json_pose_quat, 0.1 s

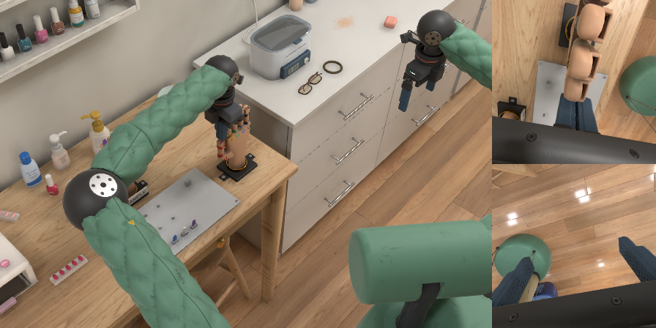R 464 -630 267, 0 0 -100, 0 -100 0, 110. L 773 -218 176, 1 0 -100, -100 -6 -1, 1. Base. Camera -106 528 1313, 49 -47 -74, -68 -73 1
{"right": {"position": [0.464, -0.630, 0.267], "rotation": [0.001, -1.000, 0.000, 0.000], "gripper": 0.110}, "left": {"position": [0.773, -0.218, 0.176], "rotation": [0.006, -0.727, 0.687, -0.004], "gripper": 0.001}, "base": [0.000, 0.000, 0.000]}

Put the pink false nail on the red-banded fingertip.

{"right": {"rotation": [0.001, -1.000, 0.000, 0.001]}, "left": {"position": [0.772, -0.217, 0.170], "gripper": 0.000}}
